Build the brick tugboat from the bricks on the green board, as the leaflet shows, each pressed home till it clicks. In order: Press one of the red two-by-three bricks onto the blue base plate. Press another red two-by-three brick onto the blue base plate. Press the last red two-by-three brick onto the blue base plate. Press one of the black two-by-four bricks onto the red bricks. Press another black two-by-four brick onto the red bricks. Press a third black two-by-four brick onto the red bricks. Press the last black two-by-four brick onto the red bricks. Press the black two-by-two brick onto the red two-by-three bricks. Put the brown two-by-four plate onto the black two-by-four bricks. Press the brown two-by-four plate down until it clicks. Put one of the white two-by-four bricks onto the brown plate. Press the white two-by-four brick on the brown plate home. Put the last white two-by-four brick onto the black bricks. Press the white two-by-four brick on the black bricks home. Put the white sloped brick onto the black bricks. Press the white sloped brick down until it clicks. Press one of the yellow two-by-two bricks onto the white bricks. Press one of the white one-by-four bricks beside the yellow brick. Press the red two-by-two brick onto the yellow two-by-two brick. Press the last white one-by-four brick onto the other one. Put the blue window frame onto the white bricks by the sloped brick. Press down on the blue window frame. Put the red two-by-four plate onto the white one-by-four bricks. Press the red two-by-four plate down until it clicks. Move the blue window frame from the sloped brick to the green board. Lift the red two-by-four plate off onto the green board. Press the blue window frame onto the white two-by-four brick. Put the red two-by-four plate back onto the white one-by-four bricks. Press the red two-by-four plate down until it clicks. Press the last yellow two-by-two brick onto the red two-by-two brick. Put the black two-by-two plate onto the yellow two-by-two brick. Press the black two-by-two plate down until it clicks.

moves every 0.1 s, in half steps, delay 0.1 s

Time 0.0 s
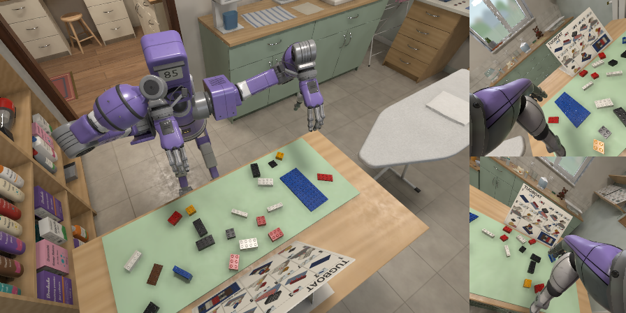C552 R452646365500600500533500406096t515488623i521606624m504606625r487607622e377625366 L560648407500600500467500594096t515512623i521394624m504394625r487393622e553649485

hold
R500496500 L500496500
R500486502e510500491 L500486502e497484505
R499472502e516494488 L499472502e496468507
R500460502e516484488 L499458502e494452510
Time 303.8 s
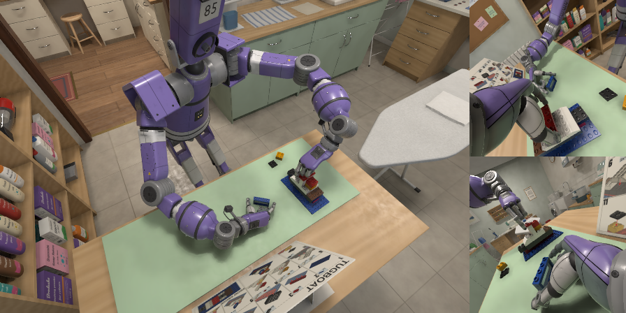C552 R520710353518547586598500479060t515495625i515598625m507543573r490541565e425683353 L563688374500600500584500554041t515492625i515415626m506456574r490460566e567628454

Lt500490500i500510500m500500499r500500499
Rr500499501 Lt501477498i501521498m500500497r500500497
Lt502468495i503530494
Lt502470495i503529494m500500497r500500497
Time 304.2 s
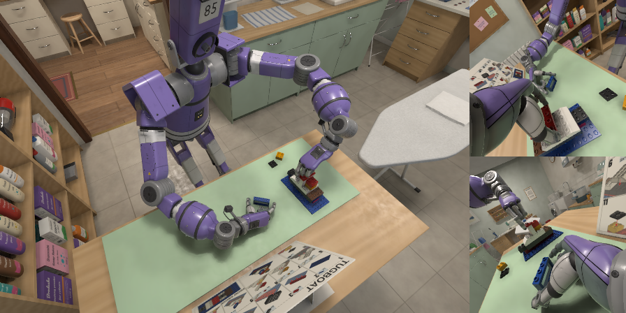C552 R520710353518547586598500479060t515496625i515598625m507544574r490540566e425683353 L563688374500600500584500554038t515490625i516418626m506456571r490460563e567628454

Lt502469494i503531493m500500497r500500497
Lm500500497
Lm500500497r500499497
Lm500500497
Lm500500497r500499497
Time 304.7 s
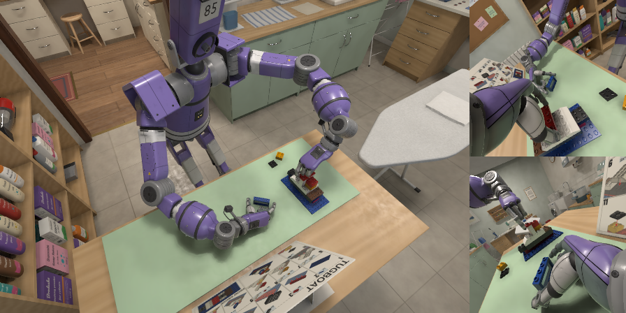C552 R520710353518547586598500479060t515496625i515598625m507544574r490540566e425683353 L563688374500600500584500554038t515490625i515418626m506456567r490459560e567628454

hold
Lm500500497r500499498
hold
hold
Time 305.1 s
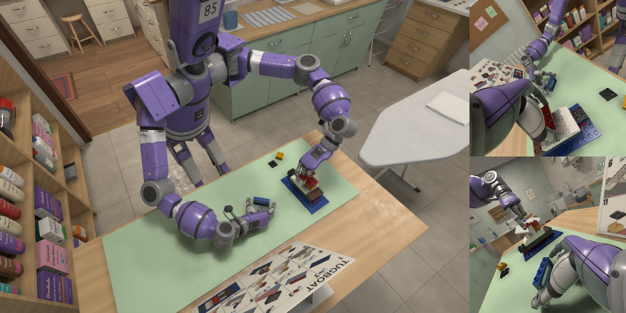C552 R520710353518547586598500479060t515496625i515598625m507544574r490540566e425683353 L563688374500600500584500554038t515490625i515418626m506456564r490458557e567628454

Lm500499499r500499499
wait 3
L502502500
L502504500
L500506500
L500508500
L500508500
L502510500
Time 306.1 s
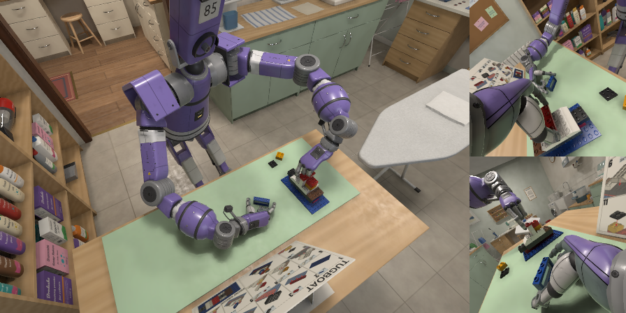C552 R520710353518547586598500479060t515496625i515598625m507544574r490540566e425683353 L563688374500600500584500554038t515490624i515418626m506455562r489457556e567628454

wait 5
L500510500
L500512500
hold
L502514501
hold
hold
L500514500
hold
hold
Lt502468494i503529494
hold
hold
R502488500492500502500 L502510501e500496498
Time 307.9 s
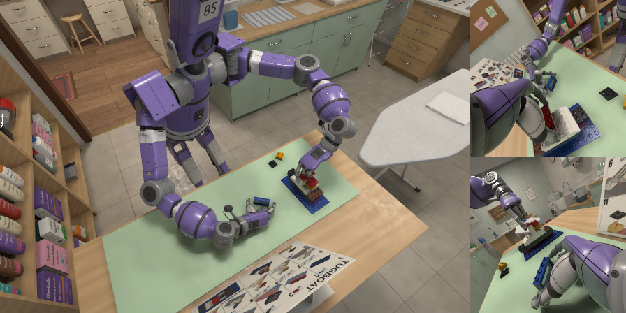C552 R520710353518547586598500479060t515496625i515598625m507544574r490540566e425683353 L563688374500600500584500554039t515491624i516419625m506455562r489457556e567629453

R502472500484500504500 L500508502
R500456500475500506500 L500504502
R501450504469500507500 L500502502
R504454507465498506500
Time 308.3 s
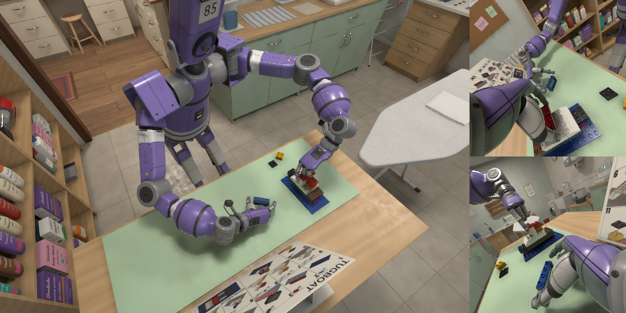C552 R520704353517558580598500479060t515496625i515598625m507544574r490540566e421678349 L563688374500600500584500554039t515491624i516419625m506455562r489457556e567628454

R507464513465494506500
R508474517465490506500
R511482520465486506500
R509486520464486504500
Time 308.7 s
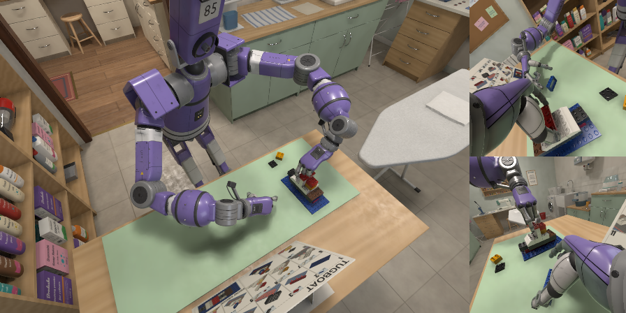C552 R521698355510577563599500484060t515496625i515598625m507544574r490540566e422673345 L563688374500600500584500554038t515490624i516418625m506455562r489457556e567628454

R510486524464486504500e517474484
R509486522464488504500
R509486522464488502500
R509488522466486502500
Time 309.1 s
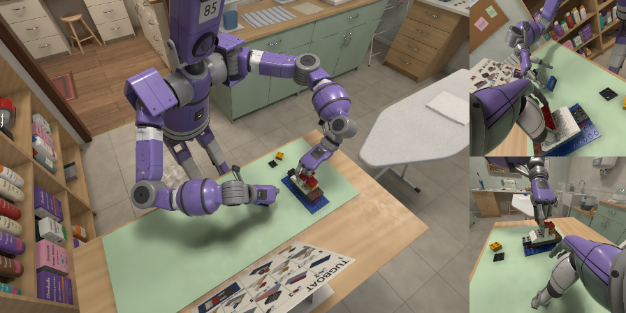C552 R523695359503591542600500493060t515496625i515598625m507544574r490540566e425668342 L563688374500600500584500554038t515490624i516418625m506455562r489457556e567628454

R510488524465486500500
R510488524465488500500
R508488525463488499500
R508488523463486499500
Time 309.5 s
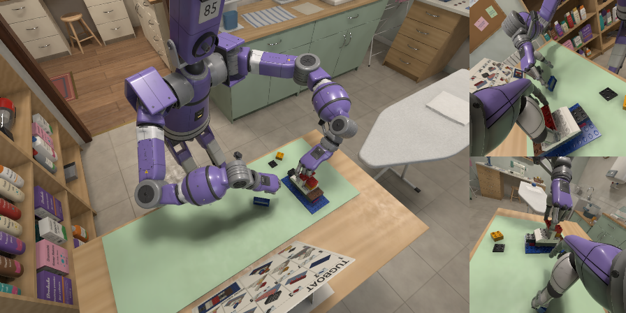C552 R524693363500598518600500503060t515496625i515598625m507544574r490540566e430666341 L563688374500600500584500554038t515490624i516418625m506455562r489457556e567628454

R508490523465486498500
R508488523465486498500
R508490523464488496500
R508490523466488494500
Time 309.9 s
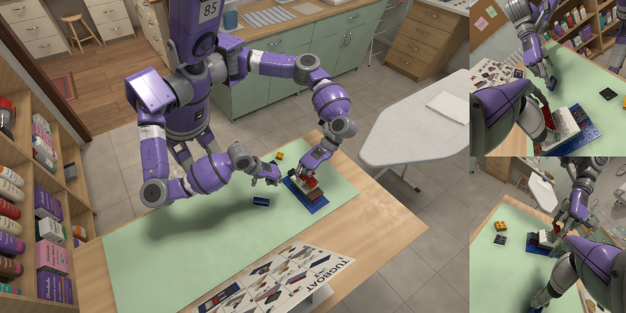C552 R526691366501600492599500512060t515496625i515598625m507544574r490540566e435664341 L563688374500600500584500554038t515490624i516418625m506455562r489457556e567628454

R508492525466488494500
R510492524466486494500
R512494526466486494500
R514496525465486492500
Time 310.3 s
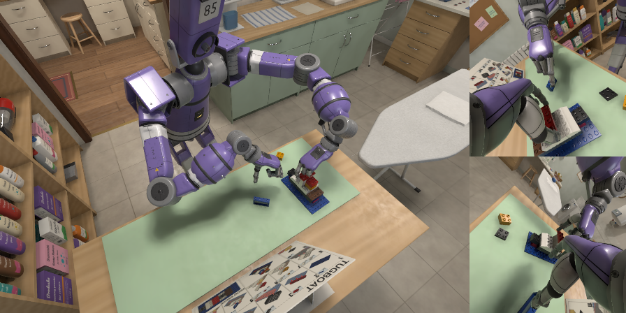C552 R528689370508595468598500522060t515496625i515598625m507544574r490540566e441664342 L563688374500600500584500554038t515490624i516418625m506455562r489457556e567628454

R519498526465486492500
R523500529467486491500
R528502532467484489500
R535506535466484487500
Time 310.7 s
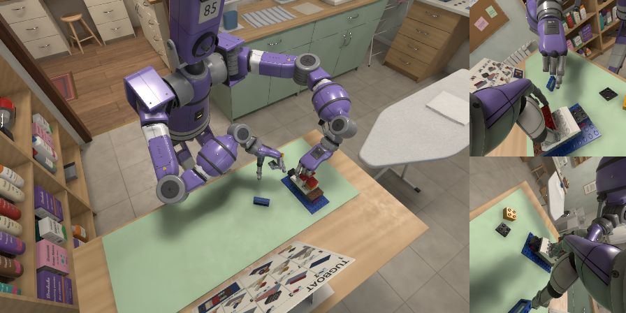C552 R532688375517584448595500531060t515496625i515598625m507544574r490540566e448665345 L563688374500600500584500554038t515490624i516418625m506455562r489457556e567628454

R539508534466484487500
R543510535468482487500e540504519
R545510534470482487500e536504520
R546512536470482485500e534508523
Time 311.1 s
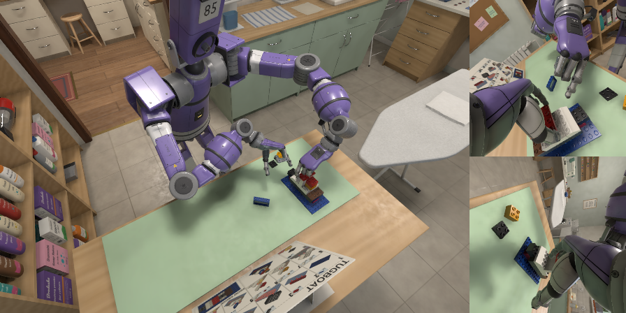C552 R541689381531567433590500543060t515495625i515598625m507544574r490540566e456666349 L563688374500600500584500554038t515490624i516418625m506455562r489457556e567628454

R545516533470484485500e528510524 Lt503468494i502529494
R553528514471486482500e522514522
R560540492475488483500e512514516
R560550465483492490500e502512510
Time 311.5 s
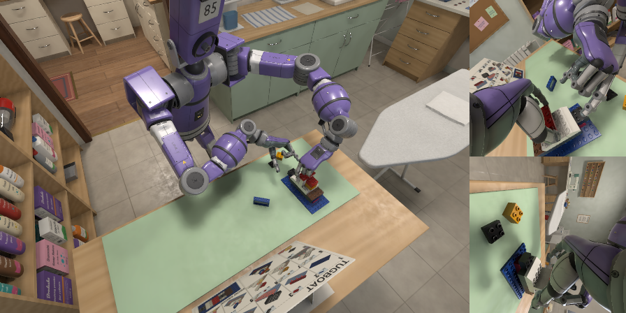C552 R552693386545548425586500552060t515495625i515598625m507544574r490540566e461669354 L563688374500600500584500554038t515490624i515418625m506455562r489457556e567628454

R551546447490498494500e499504502
R540536445
R527524457
R514510474
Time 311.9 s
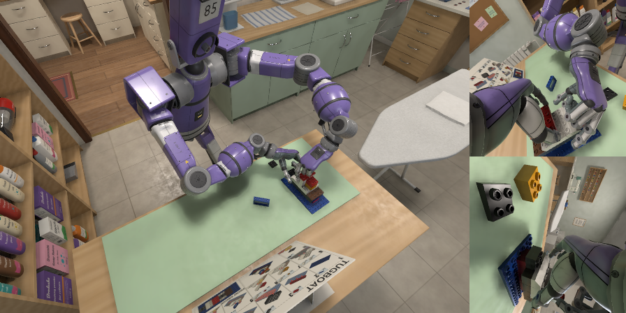C552 R562701377548541423585500553060t515495625i515598625m507544574r490540566e461670354 L563688374500600500584500554038t515490624i515418625m506455562r489457556e567628454

hold
hold
hold
Rt500504500i500494500
hold
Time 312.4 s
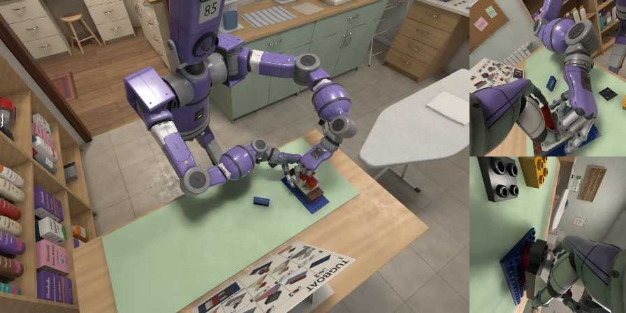C552 R563702374548541423585500553060t515496625i515598625m507544574r490540566e460669354 L563688374500600500584500554038t516490624i515418625m506455562r489457556e567628454

Rt500504500i500494500
Rt500503499i500494500
Rt500503499i500494500
Rt500504500i500494500
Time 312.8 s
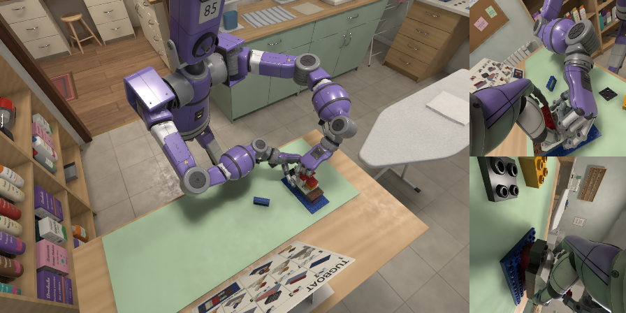C552 R563702374548541423585500553050t515501624i515589625m507544574r490540566e460669354 L563688374500600500584500554038t516490624i515418625m506455562r489457556e567628454

Rt500506500i500494500
Rt500507500i500499500
hold
Rt500505500
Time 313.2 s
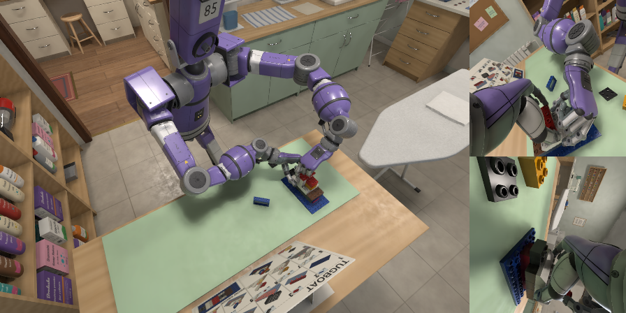C552 R563702375548541423585500553042t515508624i515586625m507544574r490540566e460669354 L563688374500600500584500554038t516490624i515418625m506455562r489457556e567628454

Rt500505500
Rt499500500
Rt500510500i501488500m500500499r500501499
Rt501522498i502476498m500500497r500500497
Rt502531494i503468494
Rm500500497r500500497
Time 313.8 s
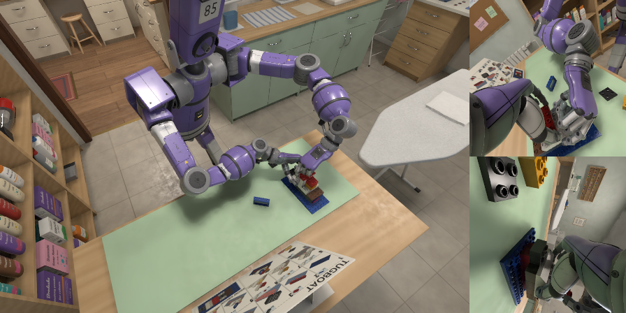C552 R563701375548541423585500553037t515512624i515584625m507544571r490540564e460669354 L563688374500600500584500554038t516490624i515418625m506455562r489457556e567628454

Rt502531494i503468494m500500497r500500497
Rm500500497r500500497
Rm500500497r500500497
hold
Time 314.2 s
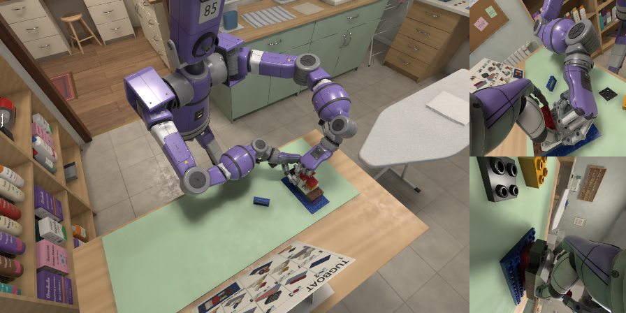C552 R563701375548541423585500553037t515512625i516584625m507544567r490540560e460669354 L563688374500600500584500554038t516490624i515418625m506455562r489457556e567628454

Rm500500497r500501497
hold
Rm500500497r500501498
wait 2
Rm500501499r500501499
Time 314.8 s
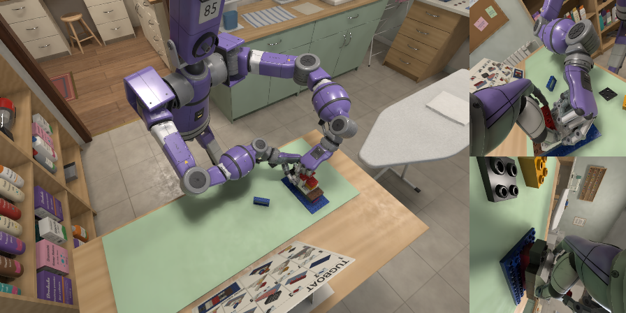C552 R563701375548541423585500553037t515512625i516584625m507545563r490542556e460669354 L563688374500600500584500554038t516490624i515418625m506455562r489457556e567628454

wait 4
L500500500
R500502500 L500498500
R500504500 L500496500
L500494500
R500506500t503531493r500501500 L500492500
L500492500
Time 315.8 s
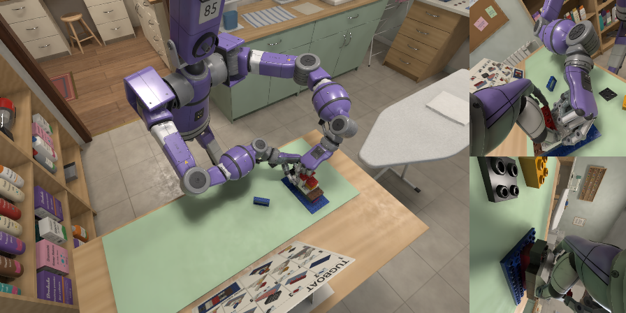C552 R563702375548541423585500553037t515512625i515584625m507545563r490543556e460670354 L563687374500600500584500554039t515490624i515418625m506455562r489457556e567627454

L500492500
L500492500
hold
hold
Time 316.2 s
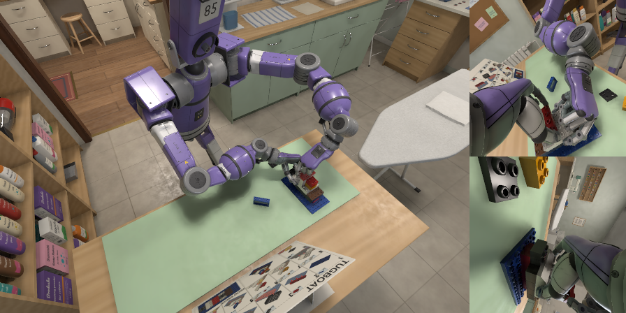C552 R563702375549541423585500553037t515512624i515584625m507545563r490543556e460670354 L563686374500600500584500554039t515491624i515418625m506455562r489457556e567627454

hold
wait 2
Rt505531494 L500494500
L500492500
L501488498
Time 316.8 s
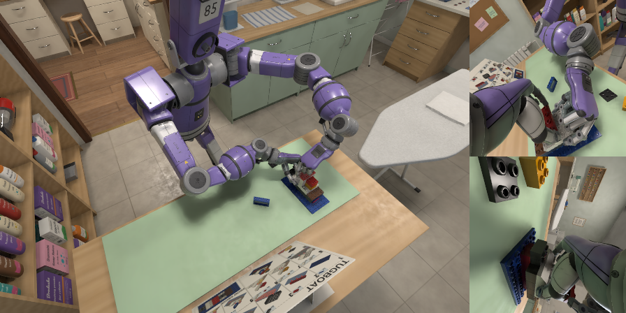C552 R563702375549541423585500553037t515512624i515584625m507545563r490543556e460670354 L563686374500600500584500554039t516491624i515418625m506455562r489457556e567626454

L501488498
L501486498
L501484498
R500504500 L502480500
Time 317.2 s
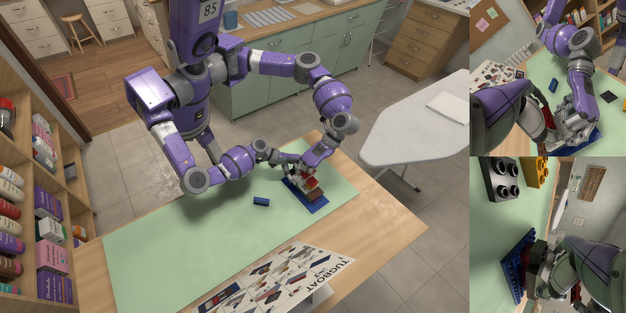C552 R563702375549541423585500553037t515512624i515584625m507545563r490543556e460670354 L563683374500600500584500554039t516491624i515418625m506455562r489457556e567625454

R500502498 L500480500
L500486500
R500502500500500500500
hold
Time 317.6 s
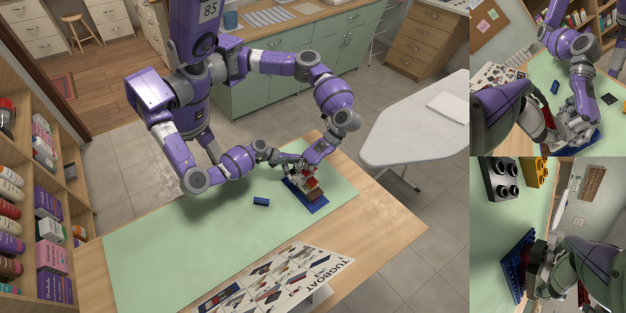C552 R563702375549541423585500553037t515512624i515584625m507545563r490543556e460670354 L563679374500600500584500554039t516491624i515418625m506455562r489457556e567624454

R500502500 Lt501468494
hold
hold
Rt502516498i501484498 L519502510
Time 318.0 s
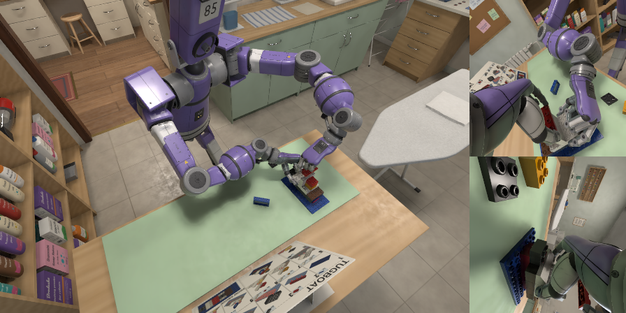C552 R563701375549541423585500553037t516512624i516584625m507545563r490543556e460670354 L563679374500600500584500554039t515491624i515418625m506455562r489457556e567624454

R500500500t499500500i500500501 L538500522
Rt500499500i500501500 L555500534e504498518
Rt500498500i500501500 L560500537e504498516
Rt500499500i500501500 L565502540e503502514
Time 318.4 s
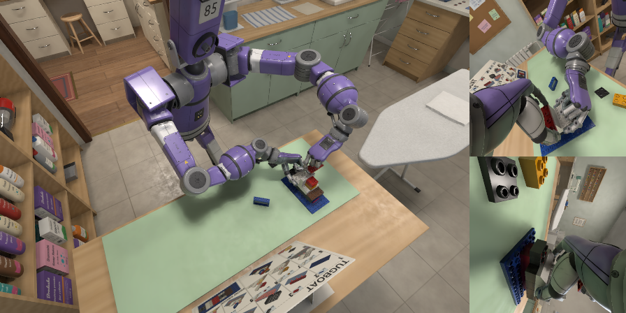C552 R563701375549541423585500553041t515509624i515586625m507545563r490543556e460670354 L573679379500600500584500554039t515490624i515418625m506455562r489457556e568624456

Rt500498500i500502500 L565506540500498500500e504508509
Rt500491500i500508500m500499504r500498504 L562516537502494500500
R499496502t500487500i500512500m500498507r500499505 L557530532504492501500
R491490514t500488500i500510500m500498507r500499505 L543550525505488503500
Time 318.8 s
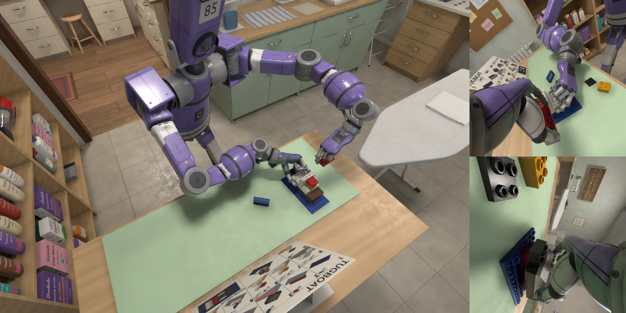C552 R563701375549541423585500553053t515501625i515595626m507543567r490542559e460670354 L585683387499600501582500557039t515490624i515418625m506455562r489457556e568627457

R480476529t500494500i500503500m500500506r500499505 L531560517505484503500
R465462543503502503500m500501504r500499505e501492498 L524568513507480504500
R451454545508504506500m500501503r500499504e503490495 L518572508507480504500
R447458521517510510500e493488487 L512574505505484503500
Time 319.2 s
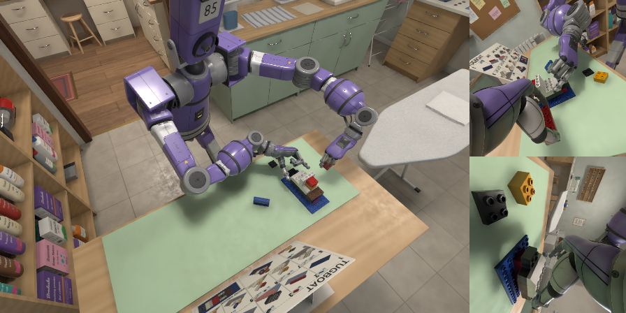C552 R556694382547544423585500552060t515495625i515598626m507543573r490541565e461668353 L591696390495600505575500567039t515490624i515418625m506455562r489457556e567635455

R447468492526514514500e483488479 L507574503502490501500
R447470476528516516500e476484475 L504560501
R446476474530518515500e474486475 L502552500502498500500
R453480474530520513500 L500532500
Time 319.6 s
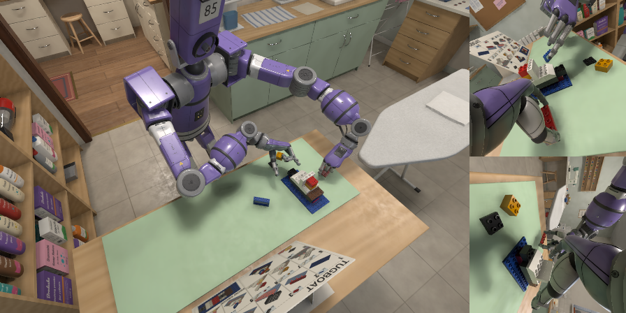C552 R544689380534562429590500543060t515495625i515598626m507544574r490540566e456666349 L592709391494600506571500570039t515490624i515418625m506455562r489457556e565642452

R461486472530520513500 L500520500
R466492469529520511500 L502510500
R470498470529520511500 L500508500
R474504467531524509500 L500504500
